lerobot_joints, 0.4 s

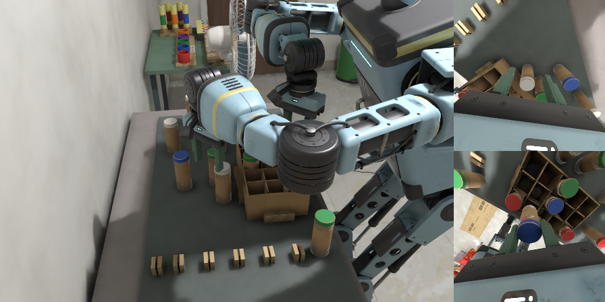R joints 118 -3 -88 106 97 -89 59, 310 94 218, 1 0 -100, 76 -64 0, 43. L joints 108 31 -85 91 -93 93 -70, 532 148 182, 1 0 -100, 77 -64 1, 58. Torso joints 449. Base. Camera 475 909 752, 1 -81 -58, -100 1 -3
{"right_j1.pos": 118.4, "right_j2.pos": -2.5, "right_j3.pos": -88.5, "right_j4.pos": 106.0, "right_j5.pos": 96.6, "right_j6.pos": -89.3, "right_j7.pos": 58.6, "right_grip.pos": 39, "left_j1.pos": 108.4, "left_j2.pos": 31.0, "left_j3.pos": -84.8, "left_j4.pos": 90.9, "left_j5.pos": -92.9, "left_j6.pos": 93.4, "left_j7.pos": -70.3, "left_grip.pos": 53, "t1.pos": 449.3, "forward.pos": 0.0, "left.pos": 0.0, "turn_left.pos": 0.0}

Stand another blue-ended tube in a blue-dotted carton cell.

{"right_j1.pos": 117.4, "right_j2.pos": -2.5, "right_j3.pos": -89.5, "right_j4.pos": 106.2, "right_j5.pos": 95.4, "right_j6.pos": -88.6, "right_j7.pos": 58.7, "right_grip.pos": 35, "left_j1.pos": 108.4, "left_j2.pos": 31.0, "left_j3.pos": -84.8, "left_j4.pos": 90.9, "left_j5.pos": -92.9, "left_j6.pos": 93.4, "left_j7.pos": -70.3, "left_grip.pos": 53, "t1.pos": 449.4, "forward.pos": 0.0, "left.pos": 0.0, "turn_left.pos": 0.0}
